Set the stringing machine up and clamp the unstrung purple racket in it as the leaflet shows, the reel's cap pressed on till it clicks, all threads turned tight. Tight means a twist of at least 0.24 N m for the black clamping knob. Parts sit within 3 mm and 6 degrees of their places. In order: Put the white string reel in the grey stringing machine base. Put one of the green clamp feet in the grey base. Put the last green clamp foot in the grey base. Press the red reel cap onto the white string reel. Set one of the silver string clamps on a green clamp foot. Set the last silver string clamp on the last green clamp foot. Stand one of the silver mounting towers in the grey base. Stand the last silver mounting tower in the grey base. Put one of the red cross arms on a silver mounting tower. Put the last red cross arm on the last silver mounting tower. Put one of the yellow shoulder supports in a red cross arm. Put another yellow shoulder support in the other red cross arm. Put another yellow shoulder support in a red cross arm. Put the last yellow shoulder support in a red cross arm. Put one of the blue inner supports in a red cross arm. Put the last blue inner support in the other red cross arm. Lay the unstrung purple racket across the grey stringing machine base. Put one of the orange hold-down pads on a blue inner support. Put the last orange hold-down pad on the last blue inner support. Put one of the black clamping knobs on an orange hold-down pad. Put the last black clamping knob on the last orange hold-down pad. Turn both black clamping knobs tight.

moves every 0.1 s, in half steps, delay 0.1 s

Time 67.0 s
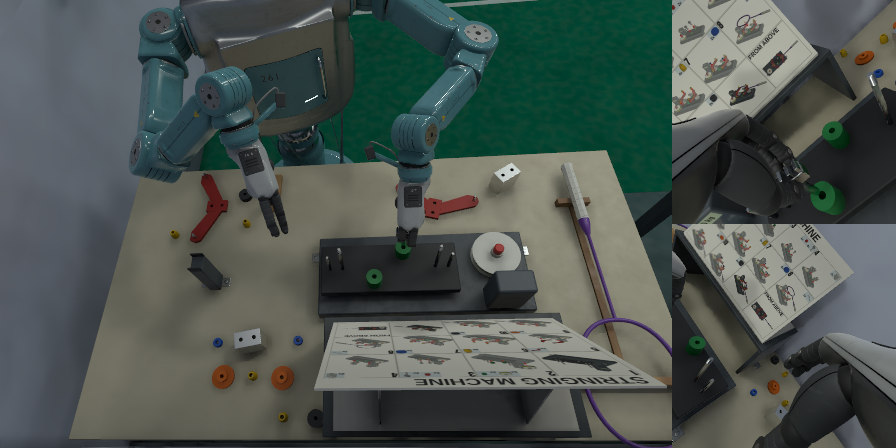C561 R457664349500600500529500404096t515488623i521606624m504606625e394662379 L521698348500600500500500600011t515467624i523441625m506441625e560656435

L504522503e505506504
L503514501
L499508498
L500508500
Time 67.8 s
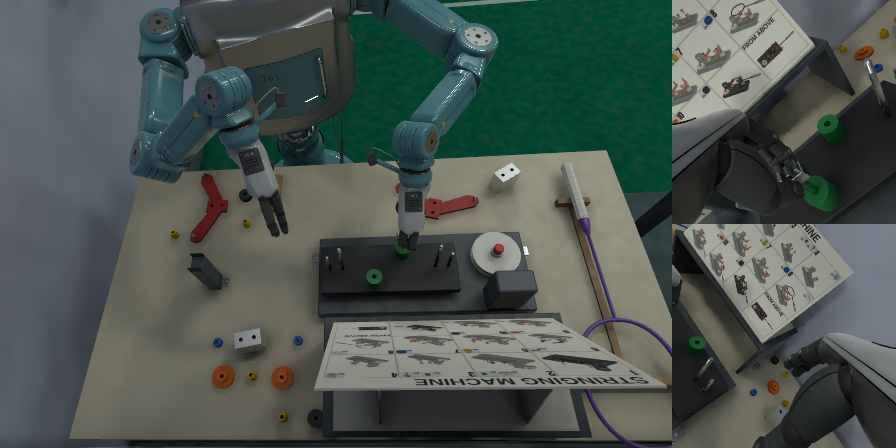C561 R457664349500600500529500404096t515488623i521606624m504606625e394662379 L521703349498600499499501600011t515466624i523441625m507440625e561658436

L500510500
L500518500
L500522500
L500518500t501485495i499509497m499507497
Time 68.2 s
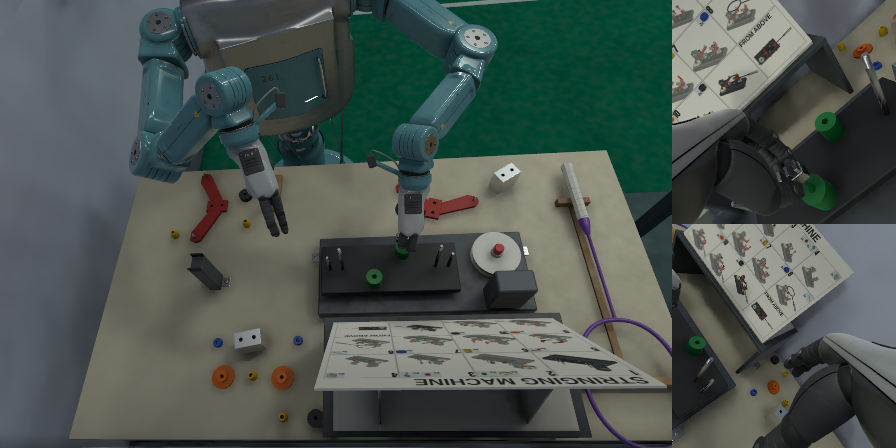C561 R457664349500600500529500404096t515488623i521606624m504606625e394662379 L521705349498600499499501600011t515466624i523441625m507440625e560659436

L500512500t500495499i500503499m500502499
Lt500501500i500499500m500499500
Lt500501500i499498500
Lt500502500i499498500m500498500
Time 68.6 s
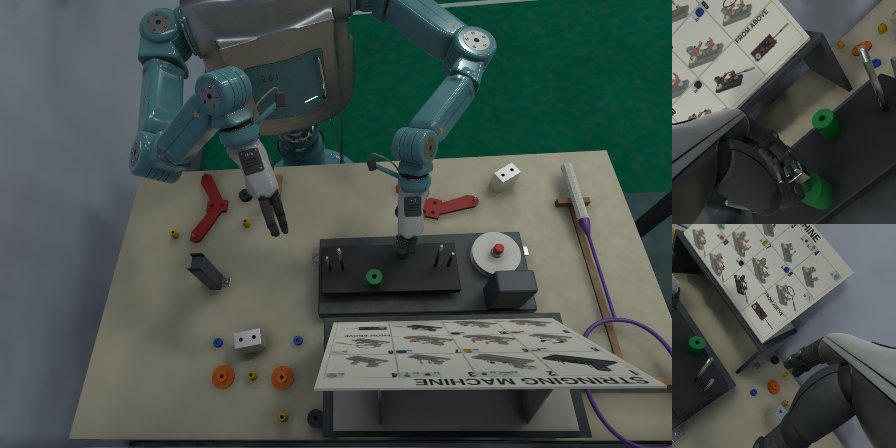C561 R457664349500600500529500404096t515488623i521606624m504606625e394662379 L521707349498600499499501600013t515468624i524440625m507439625e560660436

Lt500502500i500498500m500498500
Lt500504500i500497500m500496500
Lt501502500i500496500m500496500
Li500497500
